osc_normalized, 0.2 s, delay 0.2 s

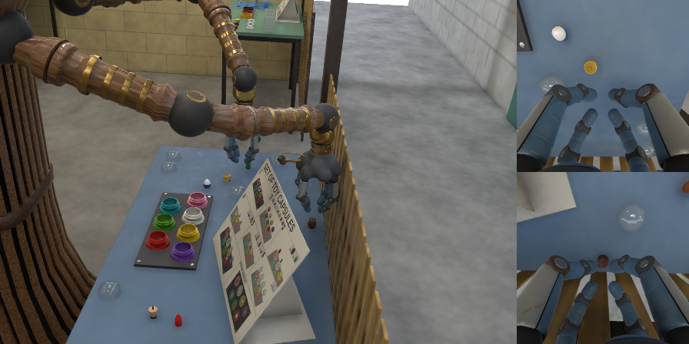R 846 -47 87, 0 0 -100, 71 70 0, 35, tips 0 -27 179, 28 0 179, 0 27 179, -27 0 179. L 613 238 89, 0 0 -100, -68 73 0, 33, tips 0 26 179, 26 0 179, 0 -26 179, -27 0 179. Base. Camera 668 -1421 950, 0 87 -49, 100 2 5

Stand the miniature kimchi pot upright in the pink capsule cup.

[0.000, 0.000, 0.000, 0.000, 0.000, 0.000, 0.64, 0.000, 0.000, 0.000, 0.000, 0.000, 0.000, 0.000, 0.000, 0.000, 0.000, 0.000, 0.000, 0.044, 0.144, -0.002, -0.002, -0.003, 0.024, 0.67, 0.000, 0.000, 0.000, 0.000, 0.000, 0.000, 0.000, 0.000, 0.000, 0.000, 0.000, 0.000, 0.000, 0.000, 0.000]
